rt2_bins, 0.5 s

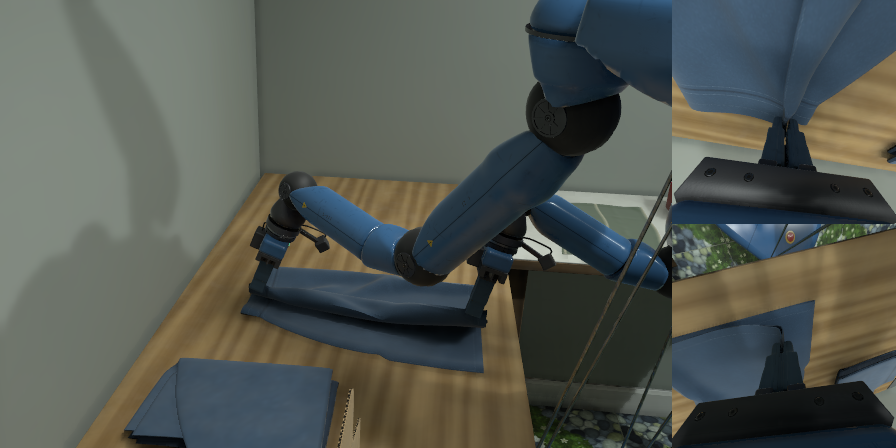R 313 89 868, 7 32 -94, -69 69 19, 3. L 678 331 837, 26 27 -93, -72 69 0, 8. Base. Camera -453 990 1546, 73 -55 -40, -60 -80 1

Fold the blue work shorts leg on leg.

0 111 146 100 126 145 131 255 125 132 117 128 128 132 244 128 128 128
